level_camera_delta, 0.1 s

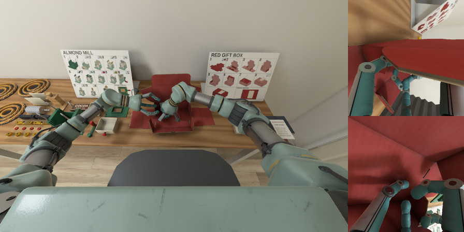R -67 602 412, -43 90 1, -90 -43 2, 10, tips 0 -1 147, 17 9 109, -16 9 109. L -101 515 428, 90 41 14, 30 -83 47, 58, tips 0 39 147, 31 -13 146, -34 -19 147. Base. Head 0 55. Camera 618, 0 82 57, 100 0 0

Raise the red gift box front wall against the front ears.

R516459495500495503513t500480508i500500500m500500500 L501506500498500500510t500500500i507482502m500500500 B500500500
